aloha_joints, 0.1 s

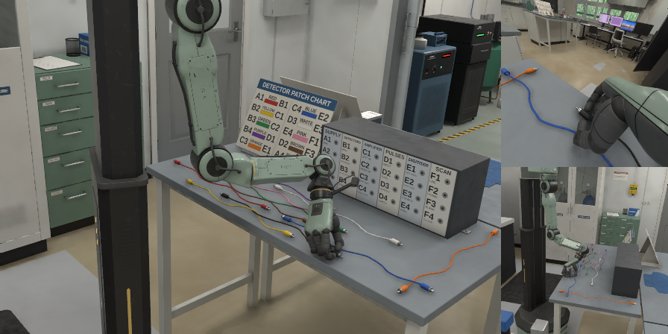R joints -2 2 85 -41 -101 144, 456 -154 -3, 28 -29 -91, -73 -69 0, 11, tips 23 35 128, 24 77 130, 8 52 90, -13 49 80. Torso joints 808. Base. Camera -266 -1411 831, 32 87 -37, 95 -32 4
[-0.027, 0.036, 1.475, -0.711, -1.760, 2.507, 0.09, 0.023, 0.035, 0.128, 0.024, 0.077, 0.130, 0.008, 0.052, 0.090, -0.013, 0.049, 0.080, 0.808, 0.000, 0.000, 0.000]

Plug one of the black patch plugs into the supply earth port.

[-0.028, 0.034, 1.470, -0.710, -1.754, 2.511, 0.06, 0.022, 0.038, 0.128, 0.024, 0.073, 0.131, 0.008, 0.053, 0.090, -0.013, 0.048, 0.080, 0.807, 0.000, 0.000, 0.000]
